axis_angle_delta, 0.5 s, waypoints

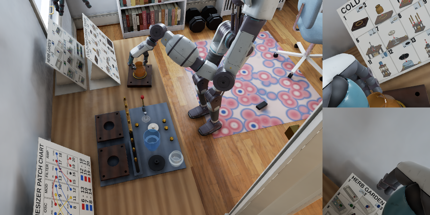R 817 -219 462, 0 0 -100, 100 0 0, 119, tips 21 -14 152, 30 130 154, 6 130 155. L 558 -62 111, 3 0 -100, -100 0 -3, 44, tips 21 -25 153, 33 -89 155, 9 -90 155. Base. Camera 881 1011 1162, -24 -55 -80, -91 41 -1

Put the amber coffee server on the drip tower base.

right position: 0.0 0.0 0.1; rotation: -0.04 -1.00 0.09 0.1; thumb: 0.0 0.0 0.0; index: 0.0 0.0 0.0; middle: 0.0 0.0 0.0
left position: 0.1 -0.1 -1.2; rotation: -0.72 -0.69 0.02 0.3; gripper: 3.0; thumb: 0.1 -1.4 -0.3; index: -0.1 0.7 -0.1; middle: 0.0 0.6 -0.1
base: 0.0 0.0 0.0
